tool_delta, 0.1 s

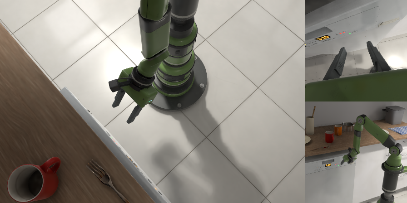R -107 803 202, -43 78 -46, -67 7 74, 58. Camera 1593, -2 96 28, 100 2 0

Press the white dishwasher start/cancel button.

R504500448499500501540
